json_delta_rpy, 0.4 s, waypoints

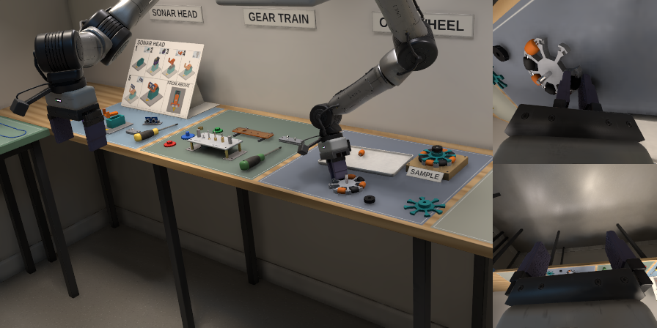R 630 -55 1204, 0 0 -100, 0 -100 0, 94. L -100 75 840, 20 31 -93, -50 -78 -37, 17. Base. Camera 1293 938 1600, -69 -60 -39, -61 78 -11

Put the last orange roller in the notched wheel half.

{"right": {"position": {"x": 0.5, "y": 0.0, "z": -0.4}}, "left": {"position": {"x": 0.1, "y": 0.0, "z": 0.2}, "grip": 0.34}}
